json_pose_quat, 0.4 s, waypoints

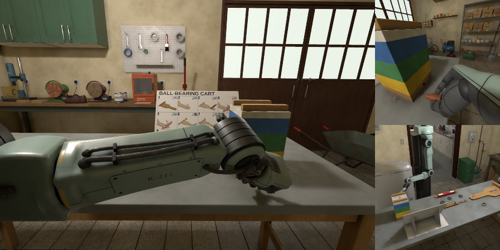R 302 -430 55, 62 0 -79, 0 -100 0, 7, tips 20 39 148, 21 76 150, 8 54 76, -13 52 67. Camera -98 -208 325, 96 -9 -26, -9 -100 1
{"arm": {"position": [0.302, -0.430, 0.055], "rotation": [0.002, -0.945, 0.002, -0.326], "gripper": 0.007, "thumb": [0.020, 0.039, 0.148], "index": [0.021, 0.076, 0.150], "middle": [0.008, 0.054, 0.076], "ring": [-0.013, 0.052, 0.067]}}

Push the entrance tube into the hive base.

{"arm": {"position": [0.325, -0.487, 0.031], "rotation": [-0.021, -0.941, 0.056, -0.332], "gripper": 0.000, "thumb": [0.021, 0.053, 0.144], "index": [0.023, 0.061, 0.146], "middle": [0.008, 0.054, 0.077]}}
